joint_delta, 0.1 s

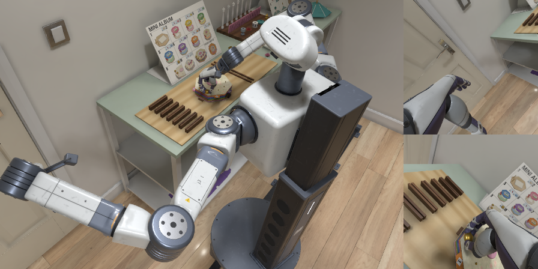R joints 110 32 -119 120 57 -50 77, 500 -43 67, 0 0 -100, 89 46 0, 12, tips 12 32 124, 24 58 125, 6 61 125, -10 40 62, -21 40 55. L joints 84 124 -68 86 114 -78 -37, 229 703 223, 0 0 -100, -100 0 0, 96, tips 15 12 123, 21 -106 124, 4 -106 125, -13 -107 122, -28 -104 102. Torso joints 576. Base. Camera -374 631 925, 55 -41 -72, -58 -81 1

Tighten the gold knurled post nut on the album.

R486462524504486366676488t506521493i497490496m499490495r500500497l500500499 L500501500502500501501500 B500500500
